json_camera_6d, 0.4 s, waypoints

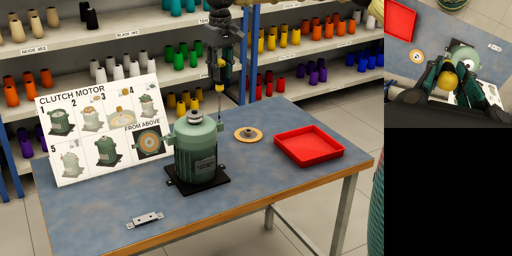R 84 -168 1281, 3 86 52, -87 28 -40, 31. Base. Camera 882, -3 -86 -52
{"arm": {"position": [0.084, -0.168, 1.281], "rotation": [0.485, 0.437, -0.757, -0.874, 0.276, -0.400], "gripper": 0.031}, "base": [0.000, 0.000, 0.000]}

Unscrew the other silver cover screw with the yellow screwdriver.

{"arm": {"position": [0.080, -0.169, 1.280], "rotation": [-0.325, 0.494, -0.806, -0.945, -0.140, 0.295], "gripper": 0.000}, "base": [0.000, 0.000, 0.000]}
